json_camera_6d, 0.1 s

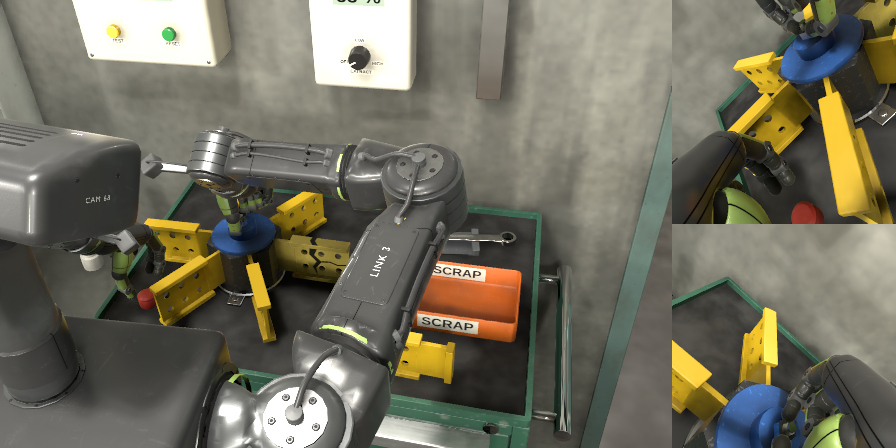R -150 1 1145, 5 78 62, 13 -63 77, 4, tips 17 33 106, 18 61 108, 7 44 65, -10 41 58, -21 40 53. L -306 88 1129, 6 78 62, -41 59 -70, 42, tips 15 -18 124, 24 -76 125, 6 -75 125, -10 -40 66, -22 -39 59. Base. Camera 1762, -6 -79 -62
{"right": {"position": [-0.150, 0.001, 1.145], "rotation": [-0.990, -0.039, 0.133, 0.128, -0.626, 0.769], "gripper": 0.004, "thumb": [0.017, 0.033, 0.106], "index": [0.018, 0.061, 0.108], "middle": [0.007, 0.044, 0.065], "ring": [-0.010, 0.041, 0.058], "little": [-0.021, 0.040, 0.053]}, "left": {"position": [-0.306, 0.088, 1.129], "rotation": [0.910, 0.213, -0.356, -0.410, 0.586, -0.699], "gripper": 0.042, "thumb": [0.015, -0.018, 0.124], "index": [0.024, -0.076, 0.125], "middle": [0.006, -0.075, 0.125], "ring": [-0.010, -0.040, 0.066], "little": [-0.022, -0.039, 0.059]}, "base": [0.000, 0.000, 0.000]}

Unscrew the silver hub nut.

{"right": {"position": [-0.151, 0.001, 1.146], "rotation": [-0.997, 0.010, 0.072, 0.050, -0.626, 0.778], "gripper": 0.002, "thumb": [0.017, 0.034, 0.105], "index": [0.018, 0.058, 0.106], "middle": [0.007, 0.045, 0.064], "ring": [-0.010, 0.043, 0.057], "little": [-0.021, 0.040, 0.052]}, "left": {"position": [-0.307, 0.088, 1.129], "rotation": [0.910, 0.214, -0.355, -0.410, 0.586, -0.699], "gripper": 0.042, "thumb": [0.015, -0.019, 0.124], "index": [0.024, -0.075, 0.125], "middle": [0.006, -0.075, 0.125], "ring": [-0.010, -0.040, 0.066], "little": [-0.022, -0.040, 0.059]}, "base": [0.000, 0.000, 0.000]}
